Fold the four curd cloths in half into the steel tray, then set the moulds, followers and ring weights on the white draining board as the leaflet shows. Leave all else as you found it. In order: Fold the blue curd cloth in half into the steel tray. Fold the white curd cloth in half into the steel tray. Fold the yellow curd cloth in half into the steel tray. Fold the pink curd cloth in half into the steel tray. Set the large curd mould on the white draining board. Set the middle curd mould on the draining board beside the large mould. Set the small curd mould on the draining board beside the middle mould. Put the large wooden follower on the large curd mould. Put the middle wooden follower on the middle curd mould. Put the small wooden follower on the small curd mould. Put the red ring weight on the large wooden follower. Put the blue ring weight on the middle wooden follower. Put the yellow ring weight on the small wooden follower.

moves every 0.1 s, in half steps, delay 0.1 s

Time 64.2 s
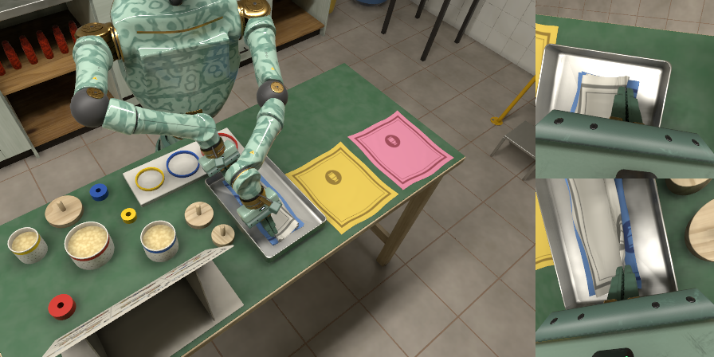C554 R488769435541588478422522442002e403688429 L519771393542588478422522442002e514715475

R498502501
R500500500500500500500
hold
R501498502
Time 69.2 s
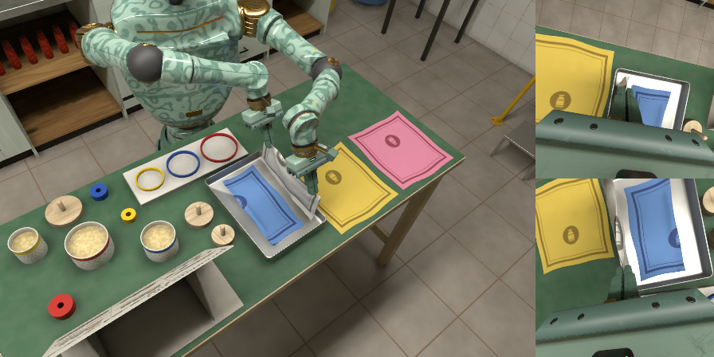C554 R514745454526591466420501441002e435671451 L545747412525591466420500441002e555710498

hold
hold
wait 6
R496500499499500502500 L496500499
R493502496 L493502498498500501500
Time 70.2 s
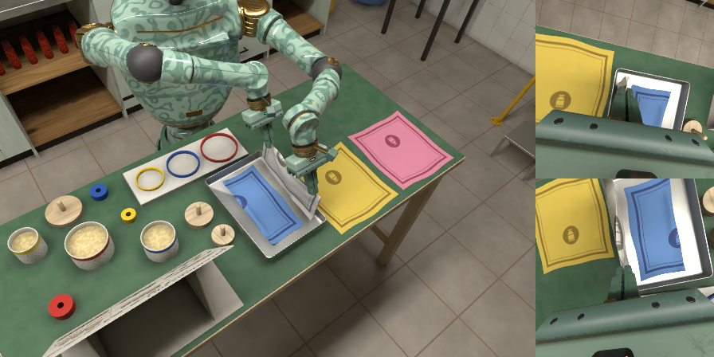C554 R514745454526591466420501441002e435671451 L545747412525591466420500441002e555710498

R490504494 L490504494
R488506493 L488506493
R485506492 L486506494
R483506492 L483506492
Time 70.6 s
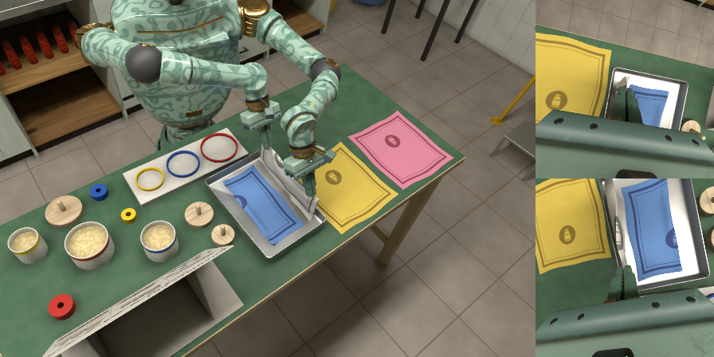C554 R513746453525591466420499441002e435671450 L543748411525591466420500441002e554710497

R481506491 L483504490
R480504489 L482504488
R480504487501500498500 L480504487499500498500
R479506485 L477504486501500498500
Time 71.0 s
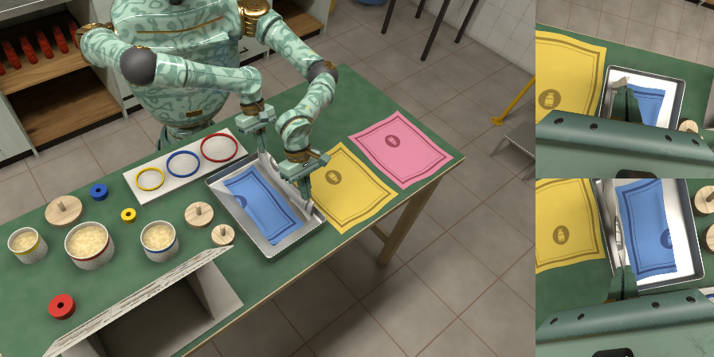C554 R509747451525591466420500441002e432671448 L540749409525591466420500441002e551711494

R477508484501500498500 L477506484501500498500
R477508486501500498500 L477508484501500498500
R477508486503500497500 L477510486503500495500
R477510486503500497500 L477510486503500495500
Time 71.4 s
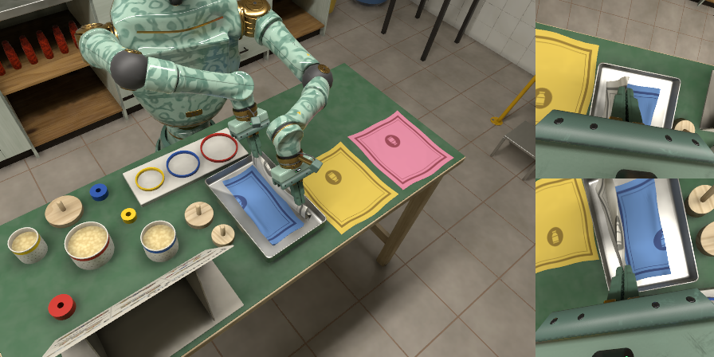C554 R504749447527590467420502440002e425671443 L535751405527591467420502441002e545711489

R477512484505500496500 L477510484503500495500
R477514484505500495500 L477512484503500495500
R477516486505500495500 L477514484503500495500
R477518486503500495500 L477518486505500495500
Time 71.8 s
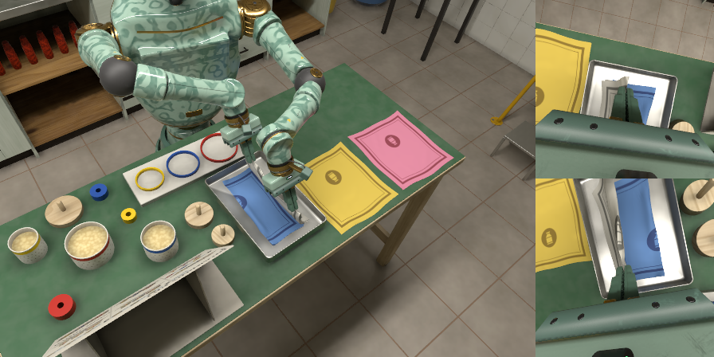C554 R500751444530591470420506441002e420673440 L531753402530590469420506441002e540711486

R478520487503500495500 L480520487505500495500
R480520487505500495500 L480520487505500495500
R482520488505500495500 L482520488503500495500
R482522488505500495500 L482520488502500493500
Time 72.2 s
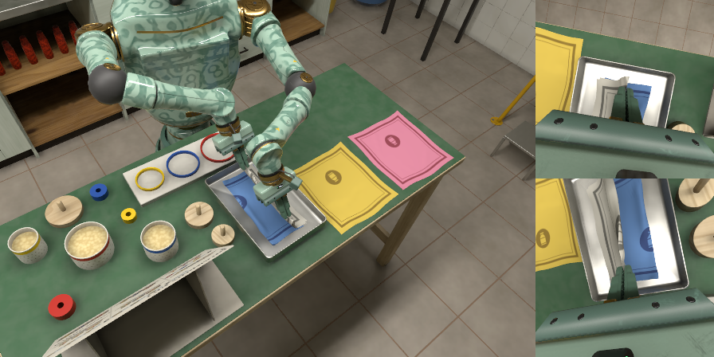C554 R495755441533590472420511441002e415676436 L526758399534590472420512441002e533712482

R483522490504500493500 L485520490502500493500
R483522492504500493500e472530483 L485522490505500495500
R488520493503500495500 L485522492505500495500
R488520493503500497500 L487520491503500495500
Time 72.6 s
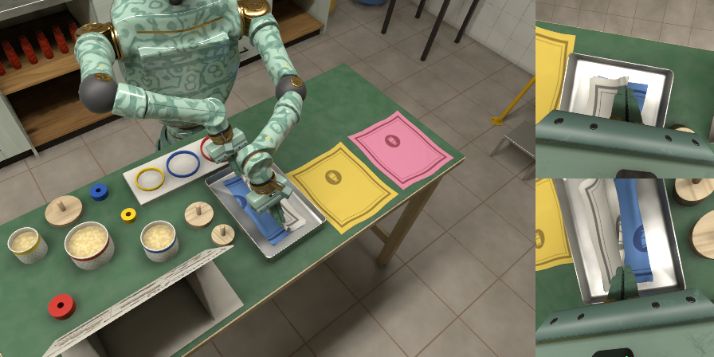C554 R492760438538589475421517441002e409681432 L523762397537589475421517441002e526713479

R490520492503500495500 L488518493501500496500
R488520495 L490518494501500498500
R490518494501500498500 L490518494501500498500
R493516496 L493516496501500498500
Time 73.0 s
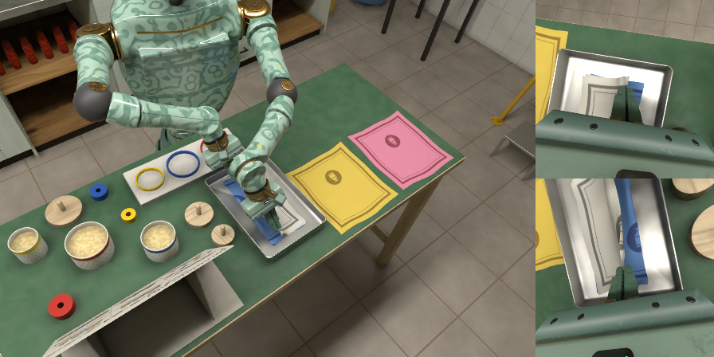C554 R490765437540589477421520441002e405685430 L521767395540589477421520442002e520714477

R495516497502500499500 L493516498
R495514497 L495514497
R495510497501500498500 L495512497502500499500
R496508499 L496508499
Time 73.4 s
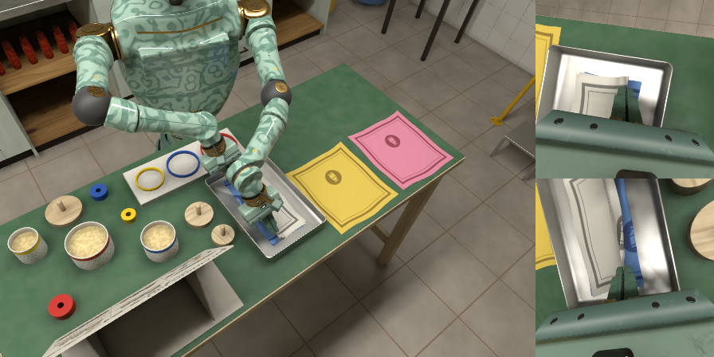C554 R488768436540589478422521442002e404687430 L519770394541588477422521442002e516715476

L496504499
hold
R500500500
hold
